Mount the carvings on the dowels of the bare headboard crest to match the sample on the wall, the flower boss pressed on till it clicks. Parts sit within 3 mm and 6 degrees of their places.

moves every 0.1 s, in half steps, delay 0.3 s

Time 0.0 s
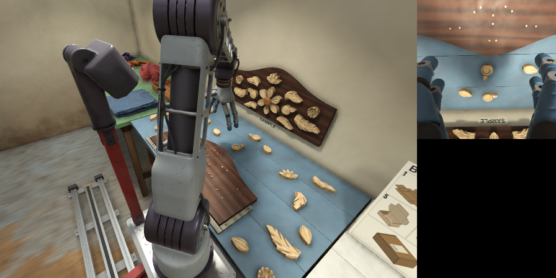C538 R514613432501600500442500581126t518426647i518574647m482574647r482426647e491513348

hold
R500502500t500504500i500496500m500496500r500504500
R499504501t500507500i500493500m500493500r500507500
R497512503t500510500i500491500m500491500r500509500
R497518503500498500500t500510500i500490500m500490500r500510500
R496524504t500508500i500490500m500490500r500510500
R496528504500498500500t500506500i500489500m500489500r500511500
R496530504500496500500t500505500i500489500m500489500r500511500
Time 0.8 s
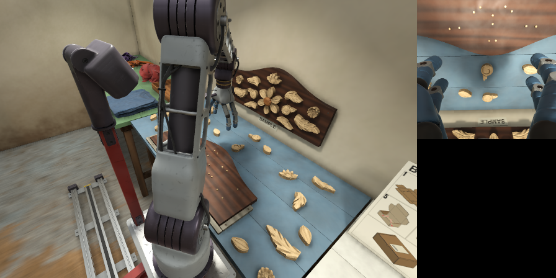C538 R514614432501600500442500581117t518434647i518566647m482566647r482434647e491513349

R496530504t500506500i500489500m500489500r500511500
R495530506500498500500t500507500i500489500m500489500r500511500
R495530506500498500500t500507500i500489500m500489500r500511500
R496530504500496500500t500508500i500491500m500491500r500509500
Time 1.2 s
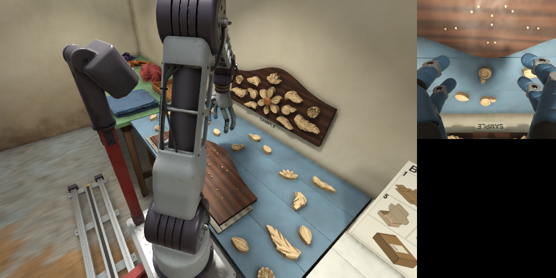C538 R513619433501600500440500580094t518443647i518553647m482553647r482447647e491514351

R496530504t500508500i500496500m500496500r500504500
R496530504500498500500t500509500i500497500m500497500r500503500
R496530504500498500500t500497500
R496530504500496500500t500508499i500482497m500482497r500518497
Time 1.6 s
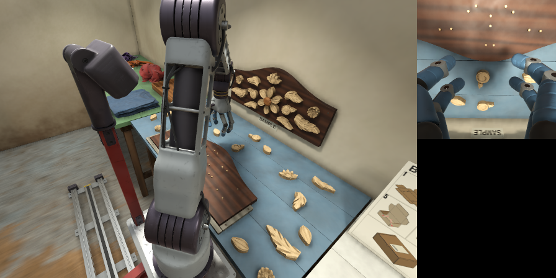C538 R512626434501600500438500579072t518452647i518540647m482540647r482460647e492516355

R495528506t500502500i500499500m500499500r500501500
R495530506500498500500t500504500
R495530506500498500500t500501500
R496528504
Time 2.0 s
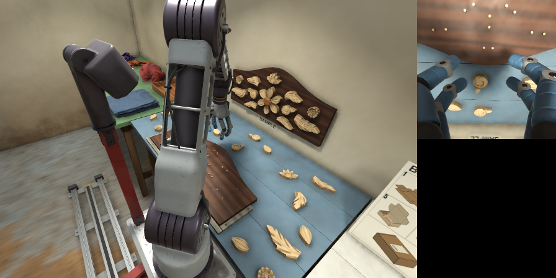C538 R511632435501600500437500577061t518457647i518535647m482535647r482465647e492517359

R497524503500498500500
R497518503t500501500
R499512501501498501500
R499506501
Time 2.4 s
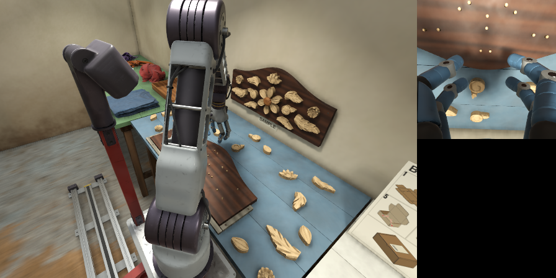C538 R510639436501600500436500576059t518462647i518537647m482537647r482463647e492519363

R500502500500500500500
hold
hold
hold
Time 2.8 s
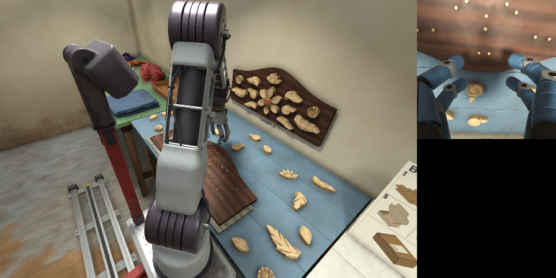C538 R509642437500600500435500576058t518463647i518537647m482537647r482463647e493520364

B500502500
B500508500
B500517500
B500526500
B500535500
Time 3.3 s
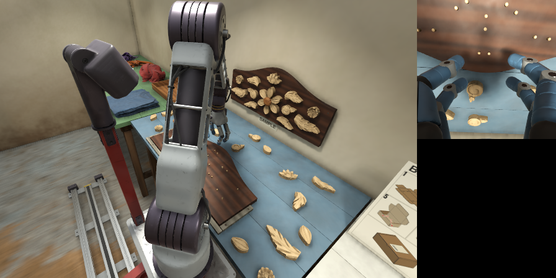C538 R509641437500600500435500576058t518463647i518537647m482537647r482463647e493520365

B500542500
B500549500
B500554500
B500559500
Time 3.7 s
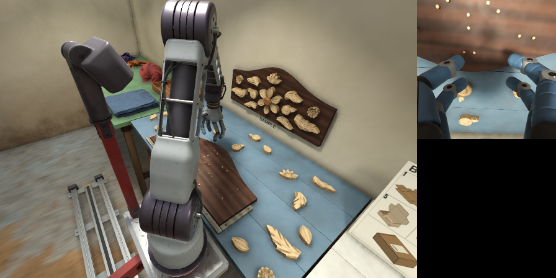C538 R504641445500600500435500576058t518463647i518537647m482537647r482463647e487520373

B500564500
B500568500
B500570500
B500571500
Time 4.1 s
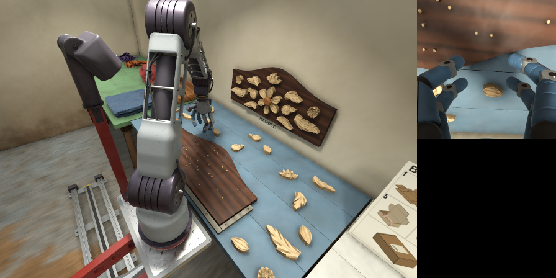C538 R490641463500600500435500576058t518463647i518537647m482537647r482463647e474520391

B500572500
B500571500
B500569500
B500566500
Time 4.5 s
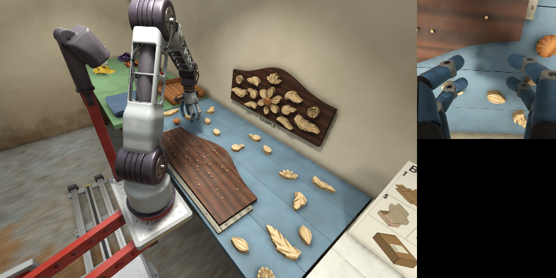C538 R473641488500600500435500576058t518463647i518537647m482537647r482463647e456520416

B500563500
B500558500
B501552500
B501545500
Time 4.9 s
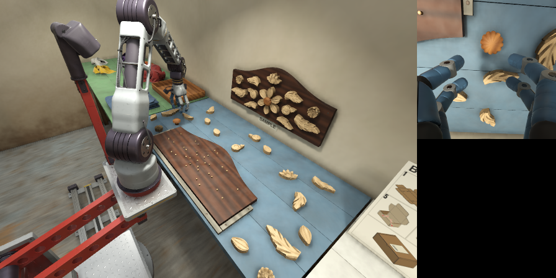C538 R456641512500600500435500576058t518463647i518537647m482537647r482463647e439520440

B499538500
R500500500 B499531500
B501523500
B501514500
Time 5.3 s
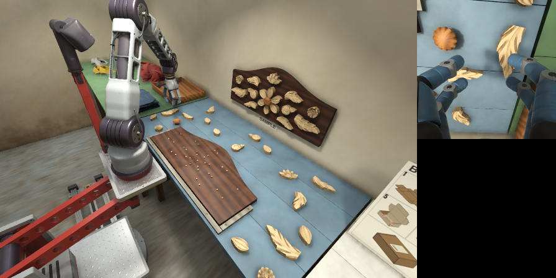C538 R443642531500600500435500576058t518463647i518537647m482537647r482463647e426520459

B500506500
hold
hold
hold
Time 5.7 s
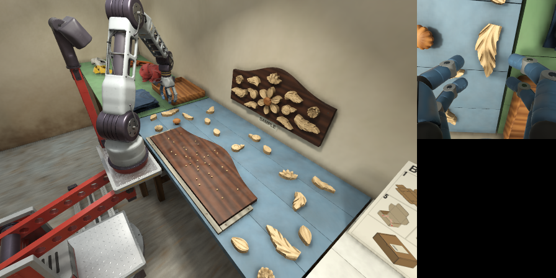C538 R437642539500600500435500576058t518463647i518537647m482537647r482463647e420521467

hold
R500526497
R501552496
R501562496
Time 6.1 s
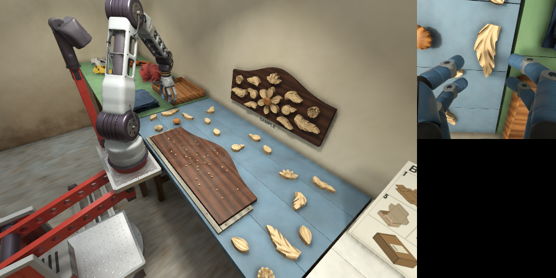C538 R437642539500600500435500576058t518463647i518537647m482537647r482463647e420520467

R500554494
R500534497
R500512500
hold
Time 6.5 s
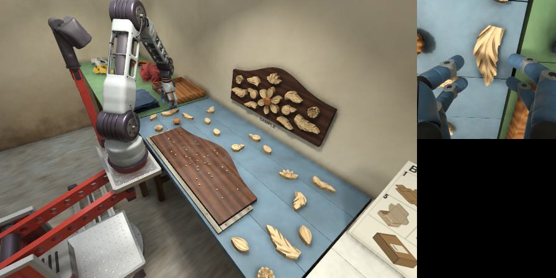C538 R437652539500600500435500576058t518463647i518537647m482537647r482463647e421523472

hold
R500510500
R501520501
R501530501
R501536501
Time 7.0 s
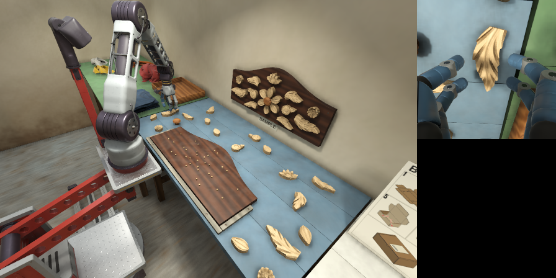C538 R437655539500600500435500576058t518463647i518537647m482537647r482463647e421525474

R500534503
R500526500t500502500i500498500m500498500r500502500
R500516500t500505500i500494500m500494500r500506500
R500508500t500509500i500491500m500491500r500509500
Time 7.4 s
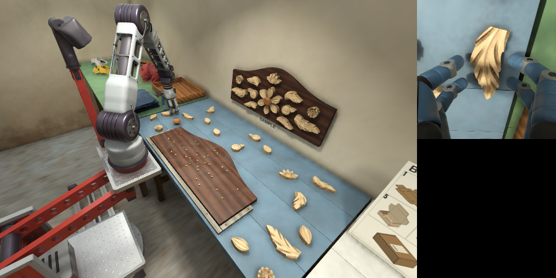C538 R437662539500600500435500576058t518463647i518537647m482537647r482463647e422528478

R500502500t500510500i500489500m500489500r500511500
R500502500t500501500i500499500m500489500r500511500
Rt500502499i500497499m500498499r500502499
Rt500506498i500491498m500494498r500504498
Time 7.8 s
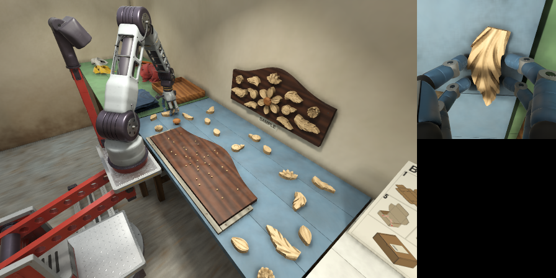C538 R437664539500600500435500576048t518468647i518532647m482531647r482469647e423529480

Rt500511497i500485496m500489496r500510496
Rt500512497i500484496m500486496r500512496
R501498499
R507488487500502500500
R516474471500508500500
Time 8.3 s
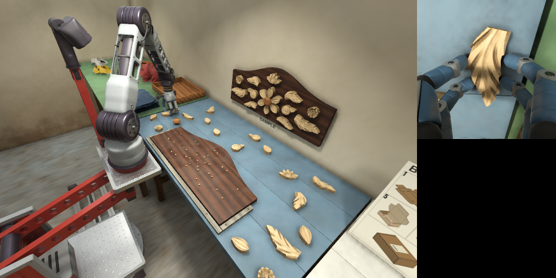C538 R437665539500600500435500576047t519469646i518531647m482528647r482474646e423529480

R530456446500516500500
R543444423500524500500
R555448401500530500500
R562462388499534499500
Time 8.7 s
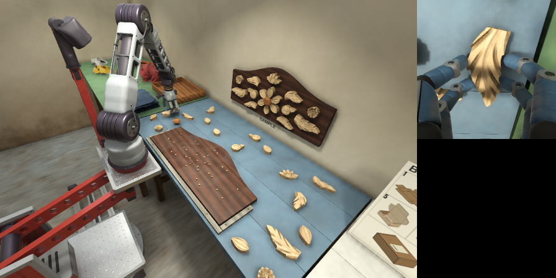C538 R439661535500600500438500578046t519469646i518531647m482528646r482474646e423527477

R564480383499536499500
R563492381500536500500
R563500381499536501500
R561500380497536500500
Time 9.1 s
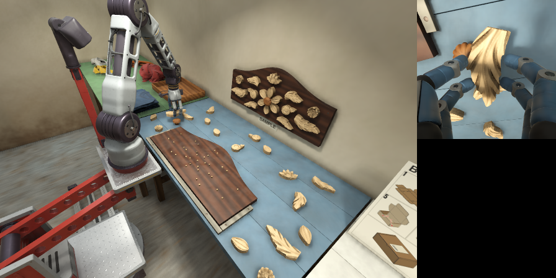C538 R451651513500600501457500590046t519469646i518531647m482528646r482474646e426518460

R560500381499536499500
R558498380499536499500
R557500379499536499500
R557500379499534499500
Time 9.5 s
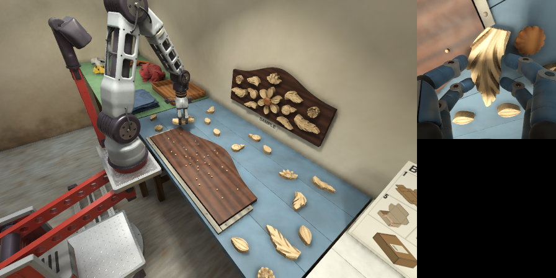C538 R465651488500600501482499598046t519469646i518531647m482528646r482474646e430513445

R557500379497536500500
R555500377497536500500
R555500377497536500500
R554500376499536499500
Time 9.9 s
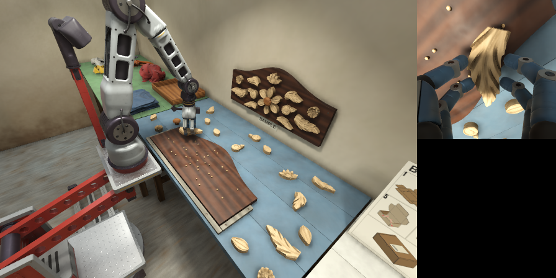C538 R477651462500600501508499600046t519469646i518531647m482527646r482474646e432511433

R554500376497536497500
R554500376496536499500
R553500375497536500500
R551500373497534500500
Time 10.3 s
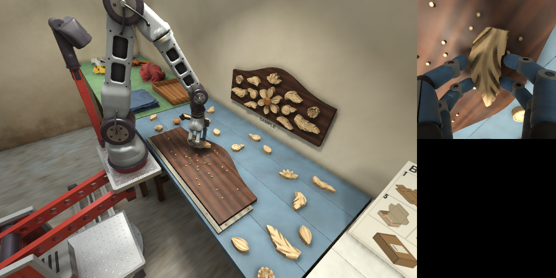C538 R489651436500600502535499594046t519469646i518531647m482527646r482474646e436511424

R551500373497534500500
R551502373497536500500
R550502372497536500500
R545500373497536500500
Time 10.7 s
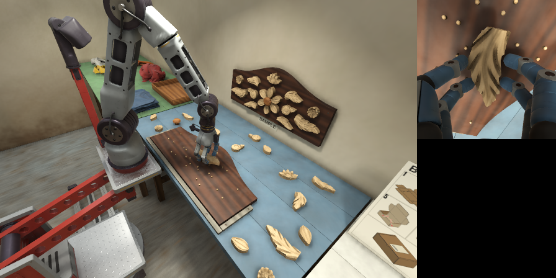C538 R499651409499600501558500582046t519469646i518531647m482527646r482474646e442512415

R540500385497532500500
R537500401499526499500
R527502429499518499500i500484496r500510498
R515502457497512500500
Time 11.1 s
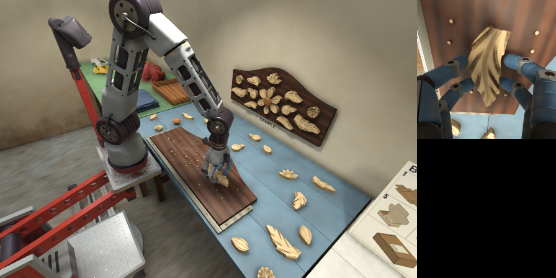C538 R509651383499600501577500564046t519469646i518531647m482527646r482474646e450516403

R506508481497506500500
R504512493
hold
hold
